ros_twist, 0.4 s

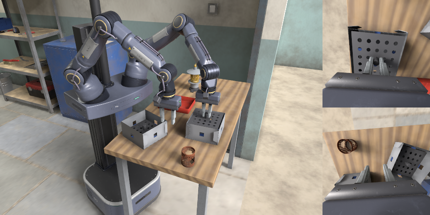R 530 -44 158, 0 1 -100, -93 -36 0, 40. L 583 177 112, 0 0 -100, -92 -38 0, 17. Base. Camera 1173 -699 742, -63 60 -49, 70 71 -3

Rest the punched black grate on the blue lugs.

right_twist: {linear: {x: 0.000, y: 0.000, z: 0.000}, angular: {x: 0.00, y: 0.00, z: 0.00}}
right_gripper: {position: 0.040}
left_twist: {linear: {x: 0.000, y: 0.000, z: -0.101}, angular: {x: 0.00, y: 0.00, z: 0.00}}
left_gripper: {position: 0.000}
cmd_vel: {linear: {x: 0.000, y: 0.000}, angular: {z: 0.000}}
